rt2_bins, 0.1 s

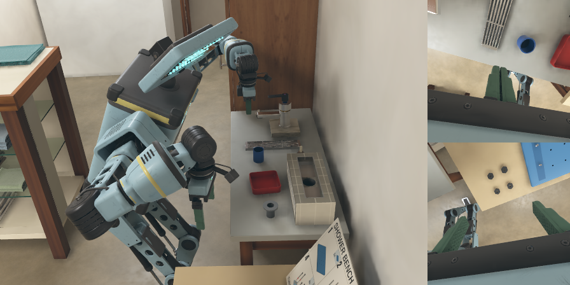R 314 -449 303, 0 1 -100, -3 -100 -1, 110. L 345 290 199, -1 0 -100, 21 -98 -1, 1. Base. Camera 545 -1333 1087, -18 83 -53, 98 17 -7

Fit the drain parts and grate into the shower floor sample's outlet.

0 127 124 125 128 129 127 0 130 125 124 128 127 127 255 128 128 128
